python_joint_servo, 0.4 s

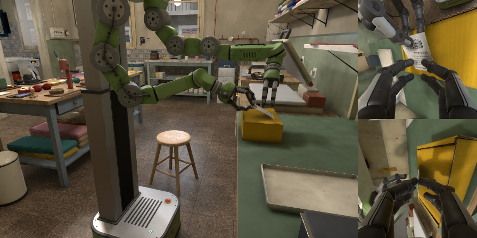R joints -35 -17 34 89 -20 -56 -128, 585 30 958, 91 12 -41, -40 -5 -91, 0, tips 19 -5 145, 18 9 145, -18 21 146, -18 -21 146. L joints 0 41 36 15 75 -116 -55, 657 55 962, -6 -59 -81, 7 80 -59, 14, tips 19 15 147, 18 -15 146, -18 -14 147, -18 15 146. Torso joints 737. Base. Camera 595 -974 1218, -30 89 -33, 95 32 0
right.servo_j([-0.619, -0.294, 0.591, 1.552, -0.347, -0.979, -2.232])
right.gripper.move(0.000)
right.move_thumb(0.019, -0.005, 0.145)
right.move_index(0.018, 0.009, 0.145)
right.move_middle(-0.018, 0.021, 0.146)
right.move_ring(-0.018, -0.021, 0.146)
left.servo_j([0.006, 0.719, 0.627, 0.254, 1.306, -2.029, -0.957])
left.gripper.move(0.014)
left.move_thumb(0.019, 0.015, 0.147)
left.move_index(0.018, -0.015, 0.146)
left.move_middle(-0.018, -0.014, 0.147)
left.move_ring(-0.018, 0.015, 0.146)
torso.move(0.737)
base.move(0.000, 0.000, 0.000)

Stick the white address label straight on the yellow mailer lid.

right.servo_j([-0.600, -0.271, 0.653, 1.507, -0.153, -1.162, -2.283])
right.move_index(0.018, 0.008, 0.145)
right.move_middle(-0.018, 0.021, 0.147)
left.servo_j([0.003, 0.720, 0.611, 0.258, 1.299, -2.018, -0.968])
left.move_thumb(0.019, 0.016, 0.147)
left.move_index(0.018, -0.014, 0.147)
left.move_middle(-0.018, -0.015, 0.147)
left.move_ring(-0.018, 0.014, 0.147)
